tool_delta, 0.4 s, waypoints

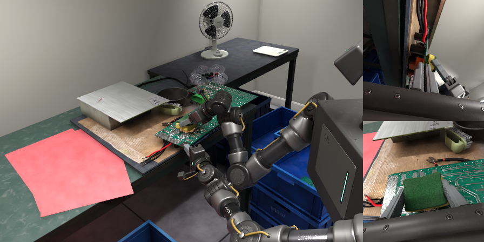R -15 685 1245, -65 59 47, 58 0 81, 74. L -21 732 1101, -39 -1 92, 0 -100 -1, 3. Camera 772, -3 48 88, 100 6 0

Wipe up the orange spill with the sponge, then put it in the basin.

R483500513500500500499 L500499500500500500497
